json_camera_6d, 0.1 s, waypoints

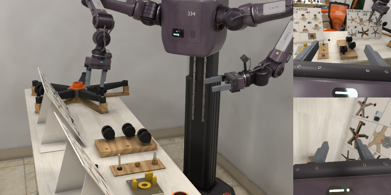R -234 -60 1831, -16 97 18, -77 -1 -64, 66. L 258 -51 1624, -98 18 -7, -12 -29 95, 110. Base. Camera 735, 0 -95 -31
{"right": {"position": [-0.234, -0.060, 1.831], "rotation": [0.619, 0.246, -0.746, -0.768, -0.009, -0.640], "gripper": 0.066}, "left": {"position": [0.258, -0.051, 1.624], "rotation": [-0.149, -0.941, -0.304, -0.116, -0.289, 0.950], "gripper": 0.110}, "base": [0.000, 0.000, 0.000]}

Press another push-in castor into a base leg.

{"right": {"position": [-0.187, -0.035, 1.795], "rotation": [0.828, 0.208, -0.520, -0.539, 0.040, -0.841], "gripper": 0.066}, "left": {"position": [0.258, -0.051, 1.625], "rotation": [-0.150, -0.941, -0.304, -0.116, -0.289, 0.950], "gripper": 0.110}, "base": [0.000, -0.001, 0.001]}
